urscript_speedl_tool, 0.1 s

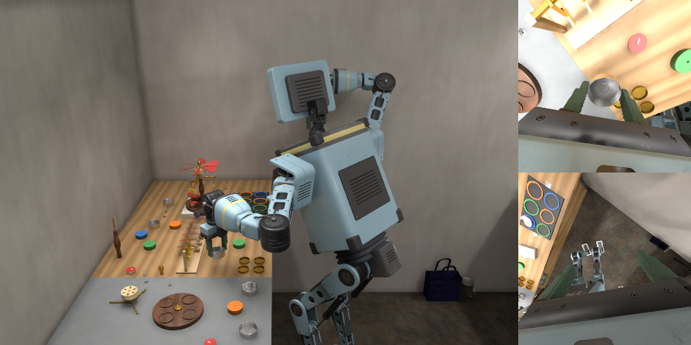R 268 590 2065, 0 100 0, 73 0 69, 110. L -183 887 1404, 0 100 0, 73 0 69, 56. Base. Camera 1779, -1 38 93, 100 3 0

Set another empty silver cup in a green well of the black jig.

speedl(in_tool([0.000, 0.000, 0.000, 0.00, 0.00, 0.00]), a=5) # right
rq_move(0) # right
speedl(in_tool([0.167, 0.129, -0.083, 0.00, 0.00, 0.00]), a=5) # left
rq_move(129) # left
set_base([0.000, 0.000, 0.00])
